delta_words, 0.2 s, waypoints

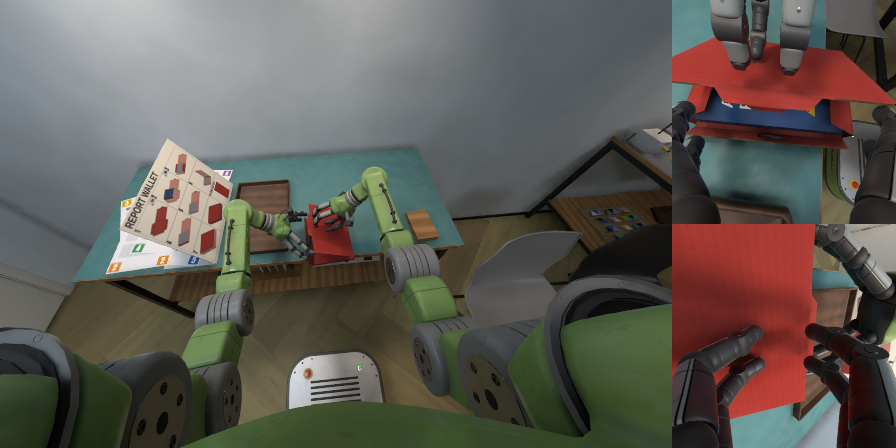R -51 677 475, -67 73 -11, -73 -68 -12, 39, tips 18 -27 146, 18 28 147, -18 28 147, -18 -28 146. L -109 710 445, 72 68 13, 22 -5 -97, 126, tips 18 88 138, 18 -88 138, -18 -88 138, -18 88 138. Base. Head -5 55. Camera 782, 0 82 57, 100 0 0

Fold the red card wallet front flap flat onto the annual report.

R left 4 down 6 near 1 tipright 1 open 1t500499500i500500500m500500500r500501501 L left 8 up 9 near 14 tipnear 7 ccw 6 tipleft 1t500488508i500511508m500512508r500488508 B500500500 E500500
